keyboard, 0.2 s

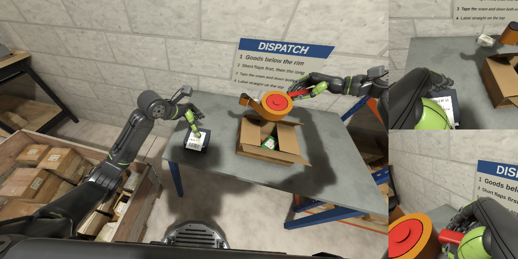R 384 336 459, -68 73 2, -26 -26 93, 16, tips 15 32 124, 21 63 125, 4 62 125, -12 60 121, -28 59 109. L 22 416 376, 59 79 -18, -12 -13 -98, 96, tips 15 12 123, 21 -103 125, 4 -107 126, -12 -107 122, -28 -104 102. Base. Head 3 50. Camera 1433, 0 76 64, 100 0 0

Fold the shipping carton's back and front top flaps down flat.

R> d19 r19 s7 i5 q2 l5 x15 L> d54 f2 s17 i1 e1
